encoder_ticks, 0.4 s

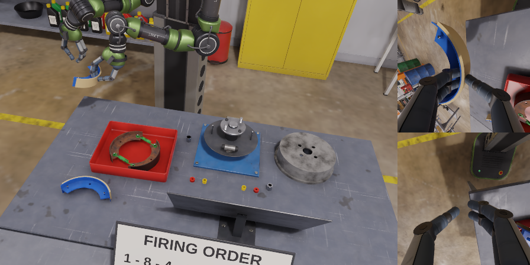R joints 9 -32 134 -37 -87 -112, 265 -317 1034, 0 0 -100, -17 98 0, 15, tips 0 -16 146, 12 16 146, -12 15 147. L joints -52 -2 113 -11 -108 -30, 359 -127 1053, 27 -56 -78, -6 80 -59, 2, tips 0 9 144, 12 -10 146, -12 -10 146. Torso joints 820. Base. Camera 1256 656 1821, -69 -26 -67, -41 91 7
2149,1679,3573,1622,1057,777,15,0,-16,146,12,16,146,-12,15,147,1462,2021,3330,1918,822,1707,2,0,9,144,12,-10,146,-12,-10,146,820,0,0,2048

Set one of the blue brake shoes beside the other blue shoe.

2149,1678,3570,1622,1060,779,14,0,-16,145,12,15,146,-12,15,147,1462,2019,3330,1919,825,1708,0,0,-16,129,12,13,134,-12,12,134,807,0,0,2048
